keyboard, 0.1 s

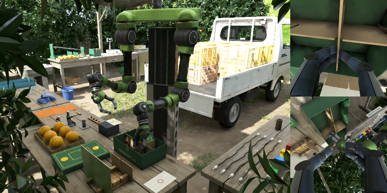R -212 495 1292, 72 63 -29, 67 -51 54, 30, tips 0 -24 146, 12 23 146, -12 23 147. L -46 689 1152, -26 96 -8, 63 11 -77, 0, tips 0 7 145, 12 -7 146, -12 -7 146. Base. Camera 1590, 0 30 95, 100 1 0

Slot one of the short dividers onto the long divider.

R> d2 f7 s12 L> thumb 0 7 4 index 0 -7 4 middle 0 -6 3
